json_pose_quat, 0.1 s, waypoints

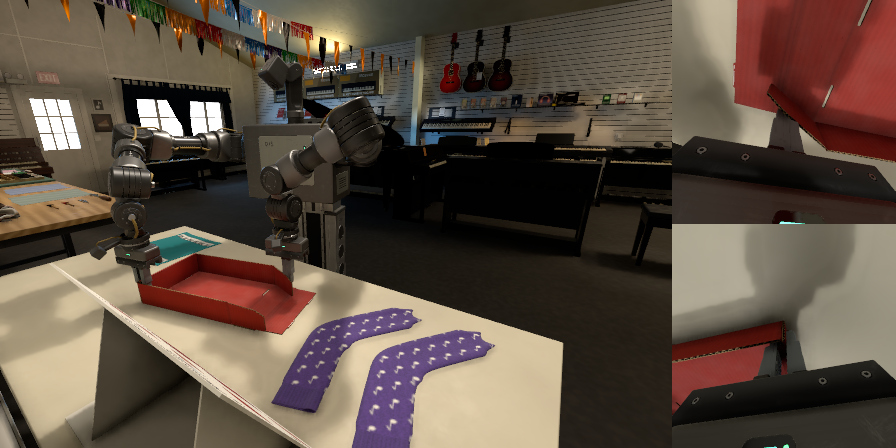R 596 -184 841, 0 0 -100, 3 -100 0, 9. L 415 158 842, 0 -1 -100, 3 -100 1, 0. Base. Camera 1098 591 1254, -88 -37 -30, -38 92 -2
{"right": {"position": [0.596, -0.184, 0.841], "rotation": [0.001, 1.000, 0.016, 0.002], "gripper": 0.009}, "left": {"position": [0.415, 0.158, 0.842], "rotation": [0.003, 1.000, 0.017, 0.000], "gripper": 0.000}, "base": [0.000, 0.000, 0.000]}

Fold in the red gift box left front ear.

{"right": {"position": [0.596, -0.185, 0.834], "rotation": [-0.002, 1.000, 0.019, 0.001], "gripper": 0.000}, "left": {"position": [0.446, 0.136, 0.841], "rotation": [-0.003, 1.000, 0.019, -0.001]}, "base": [0.000, 0.000, -0.001]}
